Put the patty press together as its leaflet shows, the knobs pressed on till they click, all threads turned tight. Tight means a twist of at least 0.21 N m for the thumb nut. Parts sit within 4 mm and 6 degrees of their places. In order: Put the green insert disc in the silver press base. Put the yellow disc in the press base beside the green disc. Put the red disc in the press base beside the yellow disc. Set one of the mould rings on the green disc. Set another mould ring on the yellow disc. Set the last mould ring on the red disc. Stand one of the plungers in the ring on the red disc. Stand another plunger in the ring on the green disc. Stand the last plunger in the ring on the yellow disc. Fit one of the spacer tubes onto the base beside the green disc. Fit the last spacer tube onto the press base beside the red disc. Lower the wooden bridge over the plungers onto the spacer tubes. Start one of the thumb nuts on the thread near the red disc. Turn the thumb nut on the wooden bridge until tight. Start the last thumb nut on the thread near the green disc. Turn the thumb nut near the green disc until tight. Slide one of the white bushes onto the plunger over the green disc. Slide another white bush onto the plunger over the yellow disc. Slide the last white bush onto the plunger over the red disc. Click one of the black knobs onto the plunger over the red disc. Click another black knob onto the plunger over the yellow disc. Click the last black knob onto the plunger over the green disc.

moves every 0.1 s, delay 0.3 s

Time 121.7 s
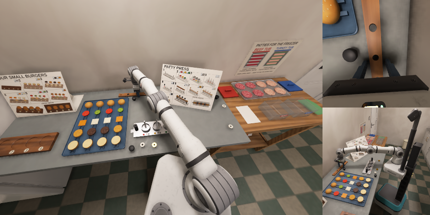C552 R454672422500600500492500600054e499604341 E515552

hold
hold
hold
hold
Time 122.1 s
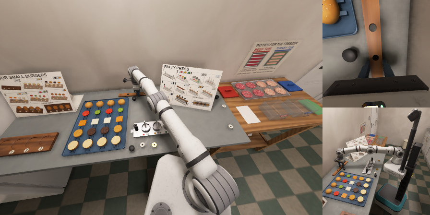C552 R454672422500600500492500600035e499605341 E515552

R500489498
R500477496
R500458496
R501447495
R504443490
R509448481
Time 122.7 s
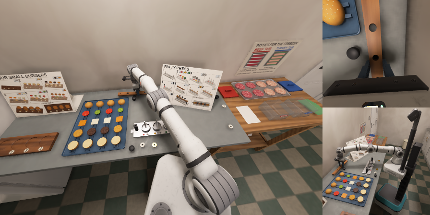C552 R454666421500600500492500600035e499600340 E515552

R514459471
R517471463
R521480455
R525484447
